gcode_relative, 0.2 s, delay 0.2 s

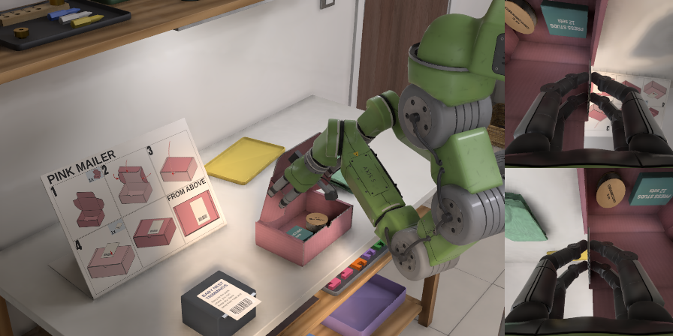R 495 -104 162, 61 -1 -79, 0 100 -1, 0, tips 19 -7 147, 18 7 146, -18 7 146, -18 -7 146. L 496 89 162, 60 2 -80, -6 100 -2, 0, tips 18 8 146, 18 -6 146, -18 -7 146, -18 7 147. Base. Camera -324 1179 993, 56 -67 -48, -77 -64 0

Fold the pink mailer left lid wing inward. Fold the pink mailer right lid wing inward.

T1 G91 G1 X-9.6 Y-0.7 Z-9.1 A-0.2 B-7.2 C0.2 S0.0
T2 G91 G1 X-9.5 Y0.5 Z-9.4 A0.6 B-7.3 C-0.7 S0.0
